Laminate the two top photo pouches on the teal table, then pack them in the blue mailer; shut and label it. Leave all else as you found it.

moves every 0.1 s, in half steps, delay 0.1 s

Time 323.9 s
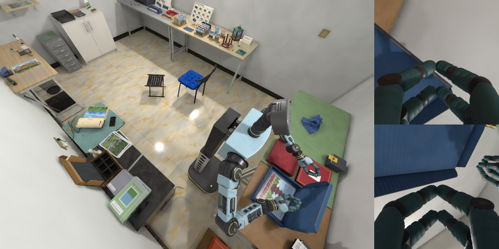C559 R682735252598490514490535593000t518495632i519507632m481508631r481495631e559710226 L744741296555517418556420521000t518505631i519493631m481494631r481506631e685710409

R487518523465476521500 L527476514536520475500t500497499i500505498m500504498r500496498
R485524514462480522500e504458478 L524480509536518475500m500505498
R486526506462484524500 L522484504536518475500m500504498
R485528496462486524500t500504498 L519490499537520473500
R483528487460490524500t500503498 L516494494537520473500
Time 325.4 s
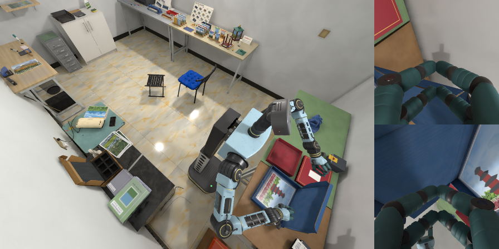C559 R674748235587548503455579541000t518494631i519507631m481508631r481495631e550709226 L753737295543542420520409463000t518505630i519493631m481493631r481506630e700682403

R483470416459528505500i500496498e490518514
R484464414460528501500m500497498
R482458418463528499500 Lt500498499
R483456422466526496500
R487462438472522496500 Li500503498
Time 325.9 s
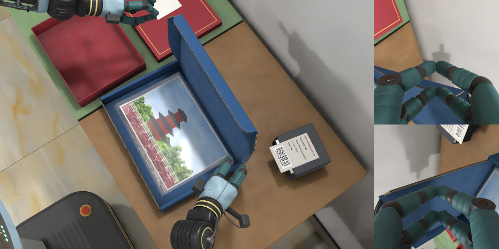C572 R533743301549547573464587467000t518494630i519507631m481509630r481495631e488713186 L481739402589542519541409509000t518506630i519493631m481493630r481506630e362684381

R540470478498516478500
R522482486i500497498
hold
R502496496500502498500r500503498
hold
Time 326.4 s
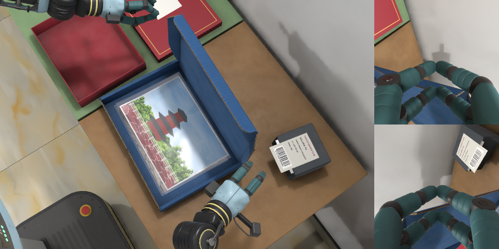C572 R540738297561542568472591469000t518494630i519507630m481509630r481496631e487713186 L481739402589542519541409509000t518505630i519492630m481493630r481506630e362684381

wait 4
L500498496
hold
hold
hold
R500500502 L504498496
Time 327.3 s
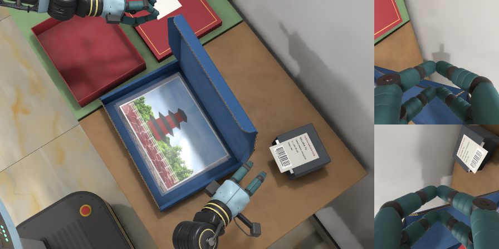C572 R541738297561542567472591469000t518494630i519507630m481508630r481495630e487713186 L481738401589542519541409509000t518505630i519492630m481493630r481506630e363684381

R504500506 L510498496
R510498514 L524498494
R516498522 L534500494r500497499
R518498528 L540500492502502500500
R518500528500502500500t500502500 L540500492
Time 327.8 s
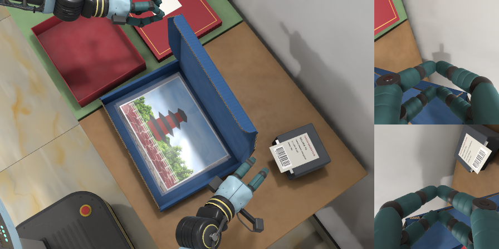C572 R543739301561542567472591469000t518494630i519507630m481508630r481495630e489714190 L486739401589542518541409509000t518505630i519492630m481493630r481506630e367685382

R510498528 L536498488
R500498526t500502499 L528496484500500500500
R494496524500498500500 L518496484500502500500
R488498524500496500500r500503499 L512498482500504500500
R488498522500492500500 L510498484500508500500
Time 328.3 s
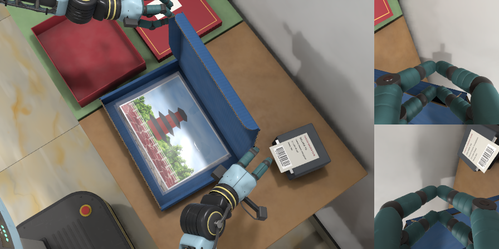C572 R544738306561542567471591469000t518494630i519507630m481508630r481496630e490716195 L492738398589542517542409508000t518505630i519492630m481493630r481506630e373685382

R490498520500486500500 L510500486500512500500
R492500518500482500500 L510500486500516500500r500497499
R494500514500482500500 L508500486500518500500
R494500510500486500500 L506498486500516500500
R494500508500490500500m500497499 L506498488500512500500
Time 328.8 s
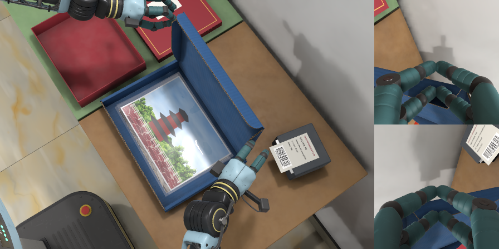C572 R543738310554542573475591466000t518494630i519507630m481509630r481496630e492713196 L494738397590542509542409504000t518505630i519492630m481493630r481506630e375683382

L504498490500508500500
R496498502500496500500r500502499
hold
hold
Ri500497499 L502500492
